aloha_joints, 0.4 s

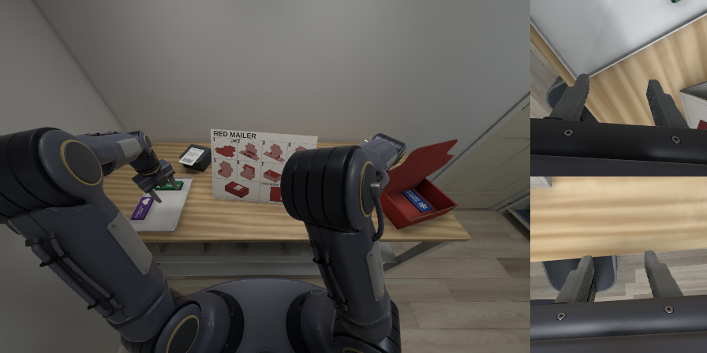R joints -60 47 -100 109 -147 -69 133, 382 -290 162, 0 0 -100, 0 -100 0, 55. L joints -20 24 -46 95 -2 60 34, 439 364 134, -1 -1 -100, 82 -57 0, 62. Torso joints 457. Base. Head 0 49. Camera 50 1 668, 66 0 -75, 0 -100 0
[-0.341, 0.412, -0.799, 1.660, -0.033, 1.053, 0.589, 0.57, -1.055, 0.828, -1.745, 1.904, -2.566, -1.206, 2.321, 0.50, 0.457, 0.000, 0.000, 0.000, -0.002, 0.849]

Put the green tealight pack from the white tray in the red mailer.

[-0.162, 0.619, -0.797, 1.351, 0.134, 1.159, 0.734, 0.57, -1.055, 0.828, -1.746, 1.904, -2.567, -1.206, 2.321, 0.50, 0.457, 0.000, 0.000, 0.000, -0.002, 0.849]
